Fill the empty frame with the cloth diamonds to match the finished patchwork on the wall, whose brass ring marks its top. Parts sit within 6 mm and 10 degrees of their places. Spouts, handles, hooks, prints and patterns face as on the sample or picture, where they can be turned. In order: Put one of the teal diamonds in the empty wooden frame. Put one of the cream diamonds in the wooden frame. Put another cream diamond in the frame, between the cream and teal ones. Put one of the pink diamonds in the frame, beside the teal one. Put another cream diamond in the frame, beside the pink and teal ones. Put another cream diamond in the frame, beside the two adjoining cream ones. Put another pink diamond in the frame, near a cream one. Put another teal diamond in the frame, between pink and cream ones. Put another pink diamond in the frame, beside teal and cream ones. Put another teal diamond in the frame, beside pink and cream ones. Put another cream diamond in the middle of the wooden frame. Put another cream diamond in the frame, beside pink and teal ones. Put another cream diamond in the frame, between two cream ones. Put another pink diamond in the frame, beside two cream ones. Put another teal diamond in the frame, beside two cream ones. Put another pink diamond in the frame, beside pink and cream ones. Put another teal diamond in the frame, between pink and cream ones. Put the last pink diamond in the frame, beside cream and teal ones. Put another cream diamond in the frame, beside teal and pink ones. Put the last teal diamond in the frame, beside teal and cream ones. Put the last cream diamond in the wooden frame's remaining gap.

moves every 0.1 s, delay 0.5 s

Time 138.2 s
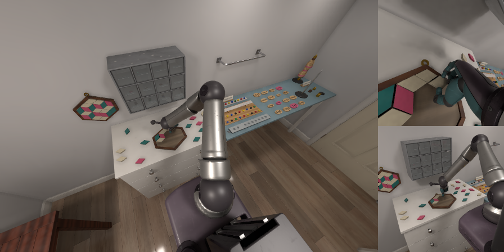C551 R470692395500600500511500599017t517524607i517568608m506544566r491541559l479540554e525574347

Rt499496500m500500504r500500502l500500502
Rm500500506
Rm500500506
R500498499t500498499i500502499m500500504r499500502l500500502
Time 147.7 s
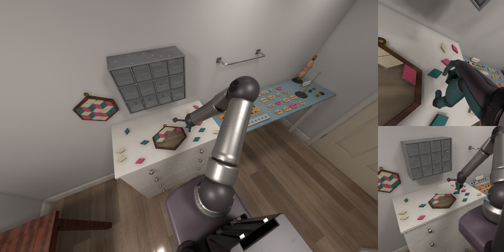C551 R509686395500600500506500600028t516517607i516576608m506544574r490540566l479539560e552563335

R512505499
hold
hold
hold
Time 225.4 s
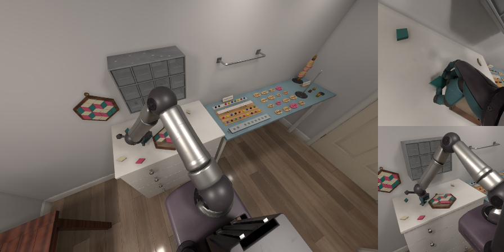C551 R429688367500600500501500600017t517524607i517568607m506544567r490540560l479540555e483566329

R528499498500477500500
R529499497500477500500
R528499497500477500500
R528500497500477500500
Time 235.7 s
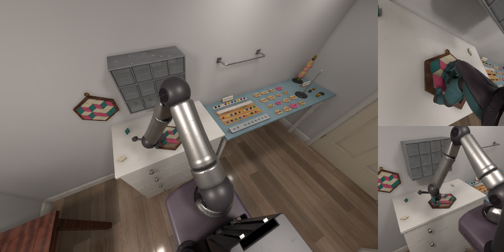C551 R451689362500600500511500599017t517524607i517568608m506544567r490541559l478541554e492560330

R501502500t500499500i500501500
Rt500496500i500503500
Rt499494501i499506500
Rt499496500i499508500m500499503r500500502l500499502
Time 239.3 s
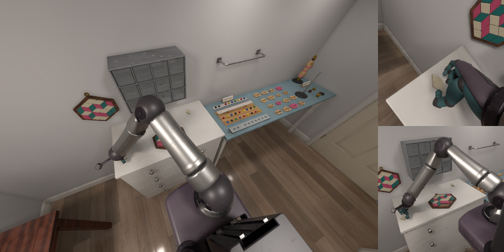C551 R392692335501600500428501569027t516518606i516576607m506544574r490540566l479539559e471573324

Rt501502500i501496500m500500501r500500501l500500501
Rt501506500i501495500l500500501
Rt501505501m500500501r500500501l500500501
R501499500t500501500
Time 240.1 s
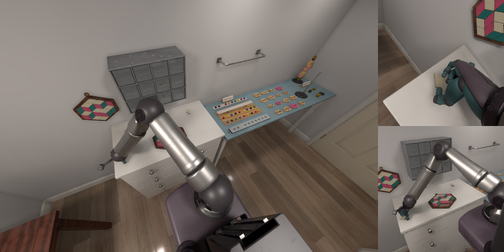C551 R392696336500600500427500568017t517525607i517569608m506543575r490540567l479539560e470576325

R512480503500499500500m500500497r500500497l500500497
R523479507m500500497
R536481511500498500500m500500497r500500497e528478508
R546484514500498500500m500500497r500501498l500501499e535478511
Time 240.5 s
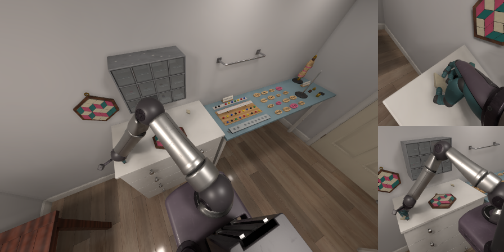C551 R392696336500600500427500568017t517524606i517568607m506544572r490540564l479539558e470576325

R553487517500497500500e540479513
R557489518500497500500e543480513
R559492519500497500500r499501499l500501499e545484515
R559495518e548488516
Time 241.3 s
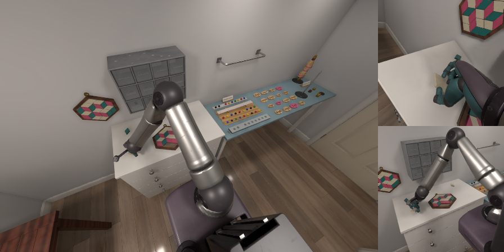C551 R417685344500600500424500565017t517524606i517569608m506544567r490541560l479540554e491561330

R559500519e557500508
R558501518500497500500e557502505
R553505516e553507505
R546509514499497500500e547512506
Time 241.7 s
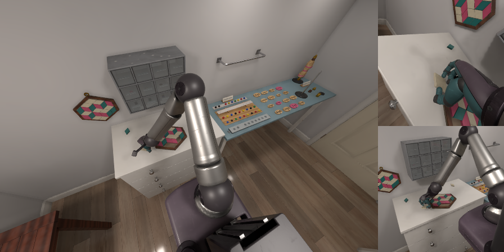C551 R437685351500600500422500563017t517524606i517569608m506544567r490541559l478541554e509559336

R534510511e536513506
R523508507e524510504
R512505503e512506502
Re504503501
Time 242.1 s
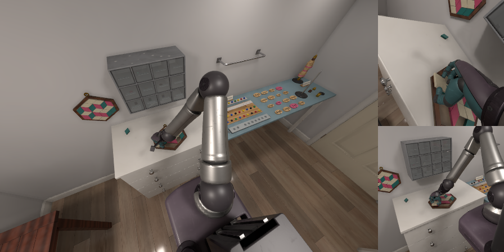C551 R456685357500600500420500560017t517524606i517569608m506544567r490541559l478541554e529560338

hold
hold
hold
hold
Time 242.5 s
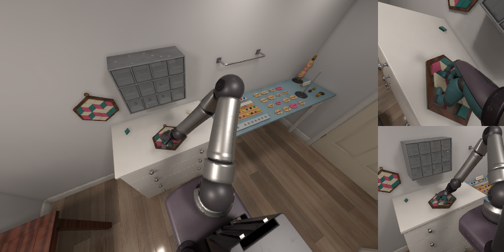C551 R466689360500600500419500559017t517524606i517569608m506544567r490541559l478541554e539564340

hold
R500500499
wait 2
R500503499501499500500
R500506499
R499508501
R499508503
R499506503
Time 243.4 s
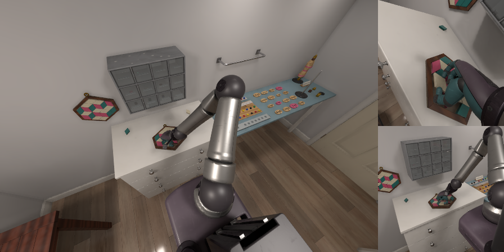C551 R466689360500600500419500559017t517524606i517569608m506544567r490541559l478541554e539564340

R500504501
R500502500t500501500i500499500
Rt500499500i500501500
R500501499t500496500i500503500
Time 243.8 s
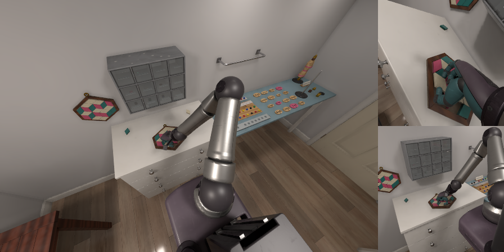C551 R465691361500600500419500558017t517524606i517569608m506544567r490541559l478541554e539567342

Rt499494500i499506500
Rt499496500m500500503r500500502l500500502
hold
Ri500503500
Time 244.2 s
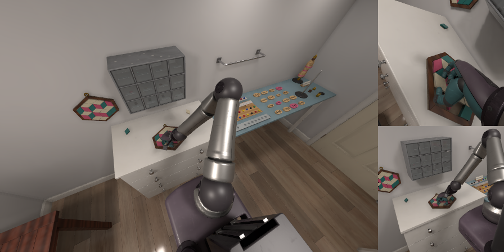C551 R465693361500600500419500558017t517524607i517569608m506544567r490541559l478541554e539568343

R501499500t500498500i499504500m500500502r500500502l501499502
R500493500500499499500i499504500m500500503r500500502l501499503
R498486501m500500503r500500502l501499503
R489481503502498498500i500501500m500500503r500500502
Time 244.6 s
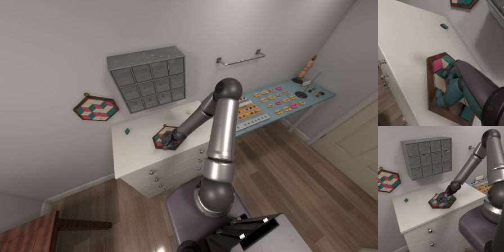C551 R465693361500600501419500558024t516519606i516574608m506543569r490541560l478541555e539568343

R479480506503497498500i500499500r500500502
R466484512505496497500l500500501
R457488516506496497500r500499501
R450493518506496496500r500499501
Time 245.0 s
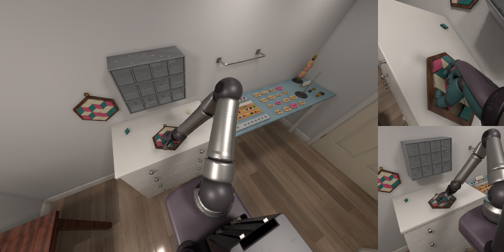C551 R465691362500600500418500558028t516517607i516578608m506543572r490541563l479540558e538566341

R446496519506496496500
R444498520506495497500r500500501
R444499520506495497500
R445499520506496497500
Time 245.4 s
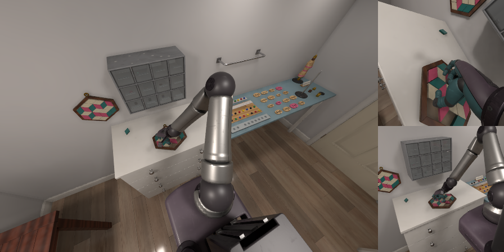C551 R455686366504600505416500554028t516517607i516577608m506543574r490541565l478539559e524560338

R445499520506496497500
R444499520507496497500
R444499520507495497500
R444499520507495497500
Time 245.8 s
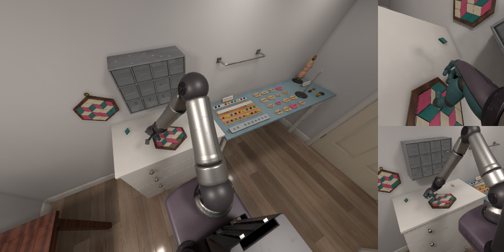C551 R436685373507599512413500550028t516517607i516577608m506543574r490540566l478539559e502560334

R445499520507495498500
R445505520507496498500e445544469
R446512520507496498500
R450515518507495498500
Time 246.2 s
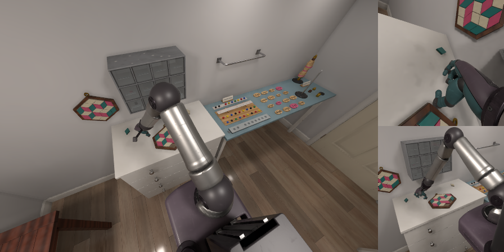C551 R417685381511597520411501545028t516517607i516577608m506543574r490540566l478539559e478565324

R457514515506495498500
R469511511505497498500
R480508507504498499500
R490505503
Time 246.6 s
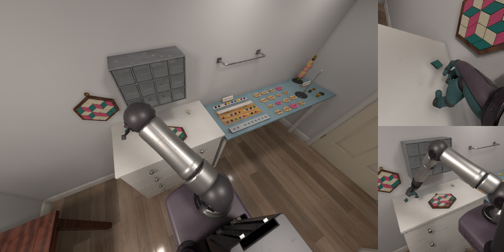C551 R398687389513595527409501541028t516517607i516577608m506543574r490540566l478539559e459579313

hold
hold
R502499500
hold
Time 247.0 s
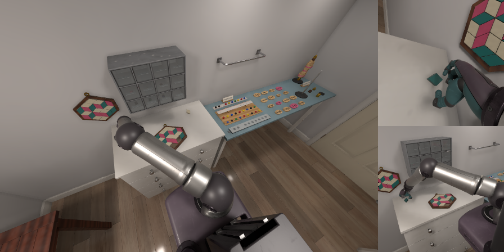C551 R385691393514593534407501536028t516517607i516577608m506543574r490540566l478539559e451594310

hold
hold
R502498500
hold
hold
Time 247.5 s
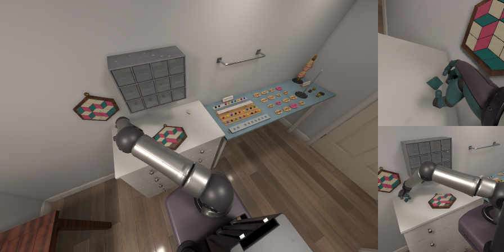C551 R384692394514593535407500536028t516517607i516577608m506543574r490540566l478539559e450596310

hold
R502504500
R503508500500501500500t500502500i500497500
R503511500r500500499
R502509500t500503500i500496500r500499500
R501506500t501509500i501494500
Rt500502499i500497499m500500499r500500499l501500499
Rt501502500i501496500m500500501r500501500l501500500
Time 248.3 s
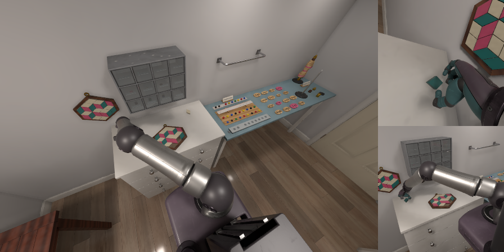C551 R384692394514593535407500536028t516517607i516577608m506543574r490540566l478539559e450597310

Rt501505500i501495500
Rt501505500m500500501r500500501
Rt500499500i500499500
R502500499t500500498i500497498m500500498r500500499l500500499
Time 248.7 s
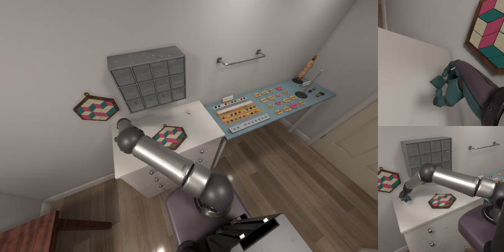C551 R384696394514593535407500537019t516523607i517571608m506543574r490540566l478539559e450599310

R502499499m500500497r500500497l500500497
R503493499t500503499i500497499m500500497
R505486499m500500497r500500497
R513480497500502500500m500500497r500500497l500500498
R524478495500503500500m500500497l500500498
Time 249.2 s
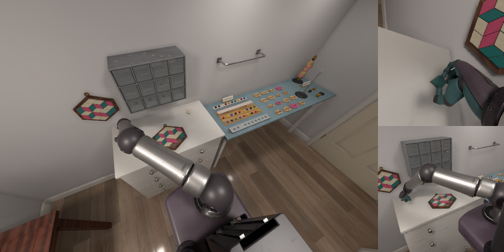C551 R384696394514593535407500537018t517523606i517568608m506543574r490540566l479539559e450599310

R538481492500504500500i501496499m500500497r500501498l500501498
R549484490500504500500
R557487489500504500500
R561488487500504500500m500501499r500501498l500500499
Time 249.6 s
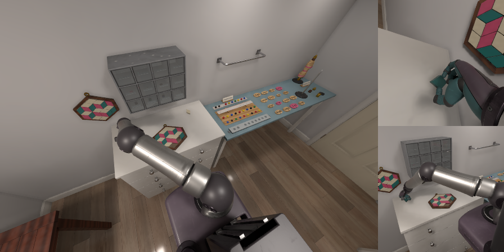C551 R386693394514593535407500537017t517524606i517568608m506544570r490540562l479540556e451595310

R563491486500504500500
R563494486500504500500
R563496486e552470527
R563498486499503499500e552476525
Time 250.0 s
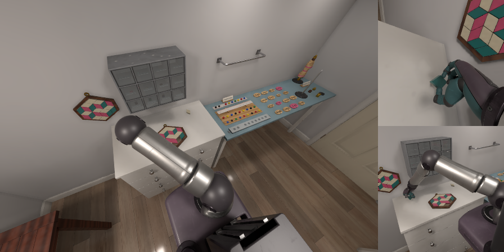C551 R400687391516593534409500542017t517524607i517568608m506544567r490541560l478541554e458578312

R563498486499504500500e551480522
R562499487500504500500e548483519
R562499487500504500500e547486515
R562500487500504500500e546488513
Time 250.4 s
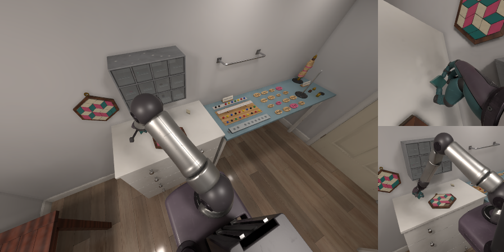C551 R422685386517593534411500546017t517524607i517568608m506544566r490542559l478540553e475564321

R563500487499504500500e546489510
R563500487499504500500e545490508
R563500487500504500500e545492506
R562502487500504500500e544495505
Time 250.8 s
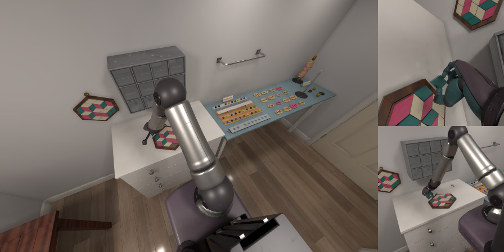C551 R443684382519593533413500549017t517524607i517568608m506544566r490542559l478540553e493558328

R556505488500504500500e540499506
R549509489500504500500e534503508
R536510492500503500500e524506508
R525509494e516506506
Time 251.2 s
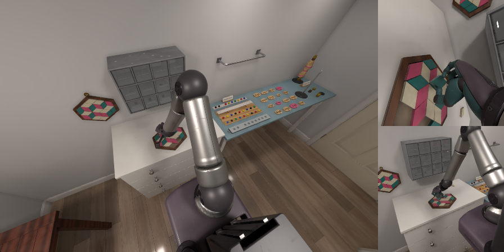C551 R465685377520593532416500554017t517524607i517568608m506544566r490542559l478540553e509554331

R513505497500502499500e508504504
R506502498499501499500e503502502
hold
hold
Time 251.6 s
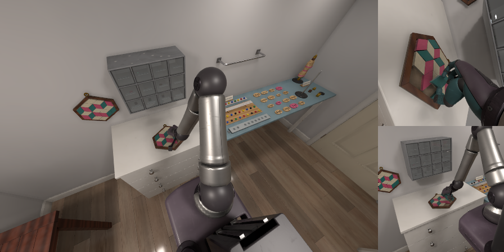C551 R482687374521593531418500557017t517524607i517568608m506544566r490542559l478540553e522555334

hold
hold
hold
R500500499
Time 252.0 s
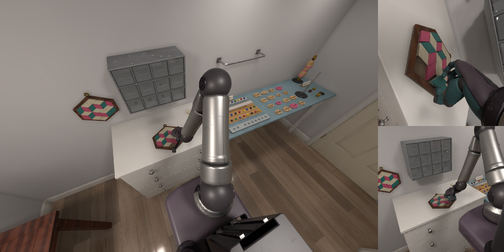C551 R486689373522593530419500559017t517524607i517568608m506544566r490542559l478540553e524556334

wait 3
R500503500
R500506500
R499508501
R499507502
R499506502
R500504501i500497499
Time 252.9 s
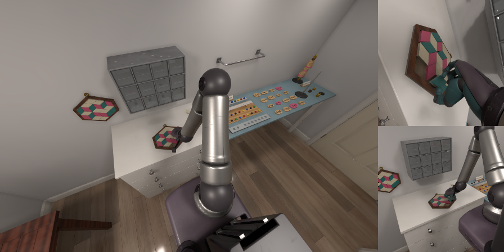C551 R485689373522593530419501559017t517524607i517568608m506544566r490542559l478540553e524556335

R500502500t500501500i500499500
R500501499t500499500i500501500
Rt500496500i500503500
Rt499494501i499506500
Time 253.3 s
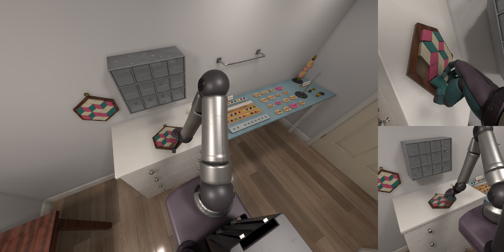C551 R485692373522593530419501559017t517524607i517568608m506544566r490542559l478540553e523558337

Rt499496500
hold
Rt500500499i500503500
R501499499t500498500i500505501m500500502r500500502l500500501
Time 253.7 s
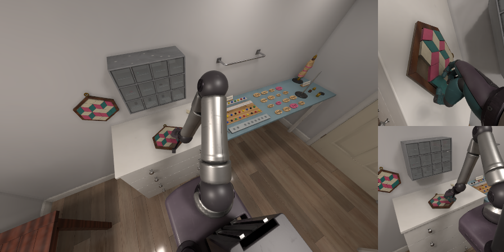C551 R485692374522593530419501559018t517524607i517569608m506544566r490542559l478540553e523559338

R501493499t500498500m500499505r500500503l500500502
R501485500i500504500m500499505r500500504
R501480500i500501500m500499505l500500502
R501479500i500499500m500500503
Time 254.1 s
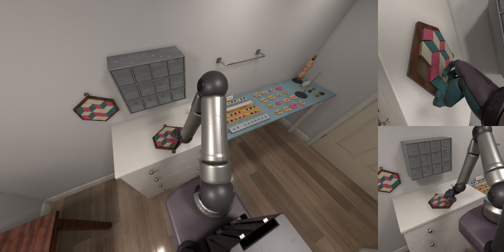C551 R485693374522593530419501559025t516519607i517574607m506544566r490542559l478540553e523559338

R501485499i500498500r500500502l500500502
hold
Rm500500501l500500502
Rr500499501
Rr500499501
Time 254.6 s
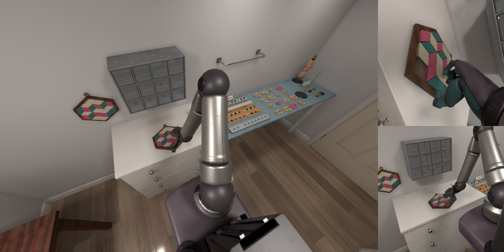C551 R485688374522593530419501558029t516517607i517578608m506543572r490541563l478540556e523554333

Rr500499502l501499501 B500499500
Rl501499501 B502491500
B505477500
B508462501
R504500502500500501500 B510451501
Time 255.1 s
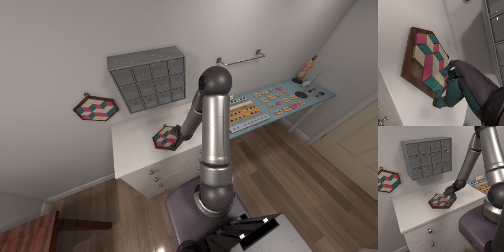C551 R485685374522593530419501559028t516517607i517576608m506543574r490541565l478540558e523553332

B511445500
B510446500
B509453500
B507466501
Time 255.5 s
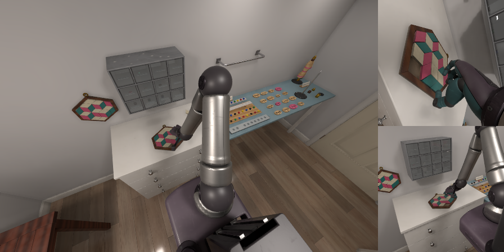C551 R486685374523593530419501559028t516517607i517576608m506543574r490540566l479539559e527552334

B504482500
hold
hold
hold
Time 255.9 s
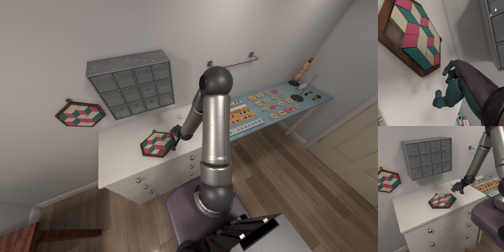C551 R485685374522593530419500558028t516517607i517576608m506543574r490540566l479539559e525553333

hold
hold
hold
hold
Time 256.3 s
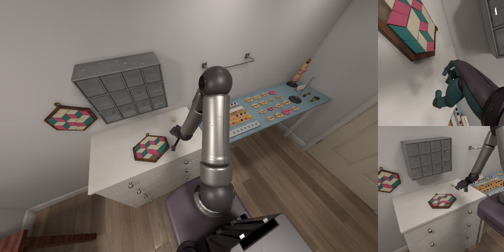C551 R484685373522593530419500558028t516517607i517576608m506543574r490540566l479539559e523553331

hold
R499498506498496501500
R496498515496492503500
R493498527494487504500
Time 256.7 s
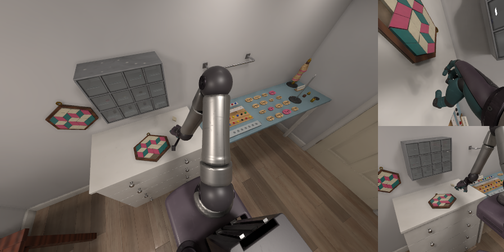C551 R485685374522593530419500558028t516517607i517576608m506543574r490540566l479539559e524553332

R491499537492483505500
R490499547491481505500
R489499555491481504500
R488498559490481504500
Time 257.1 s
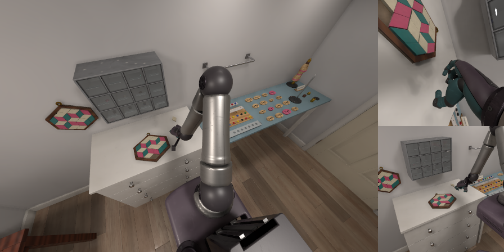C551 R485685375521593530418501557028t516517607i517576608m506543574r490540566l479539559e527553332

R487499560490481504500e533568528
R487505560490481503500e513573530
R486511558490481503500e489575532
R487515553490481502500e471573530
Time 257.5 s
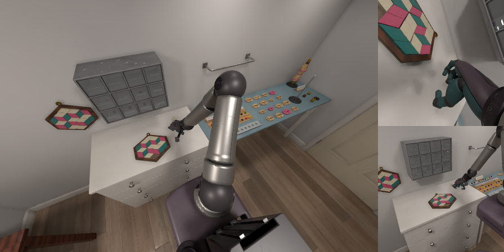C551 R480685388511597523408501539028t516517607i517576608m506543574r490540566l479539559e545564339

R489514545490482501500e459566523
R492511533492486500500
R495508521495490500500
R498504511497494500500
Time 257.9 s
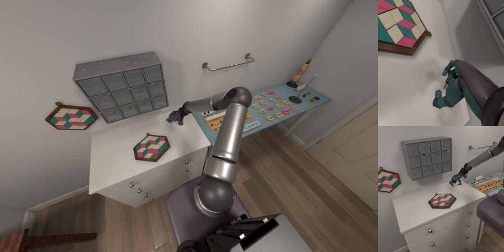C551 R475686409503599513401501517028t516517607i517576608m506543574r490540566l479539559e551589349

hold
hold
hold
hold
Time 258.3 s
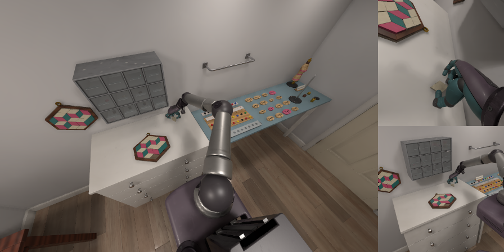C551 R471691423500600501400500496028t516517607i517576608m506543574r490540566l479539559e538608356

hold
hold
R500499498
hold
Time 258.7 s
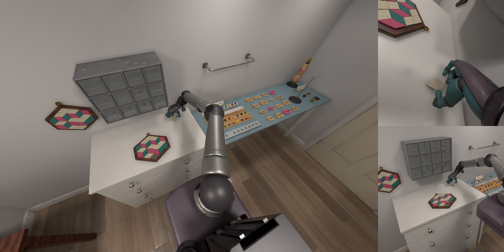C551 R471692425500600500400500492028t516517607i517576608m506543574r490540566l479539559e535611356

hold
R500499499
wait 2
R502504499501505500500
R504508499501509500500t500502500i500498500
R505511499500508500500t500503499i500497499m500500499r500500499
R503510499500505500500t501504500i500495500m500501500r499500500
R501507499t501507500m500501500
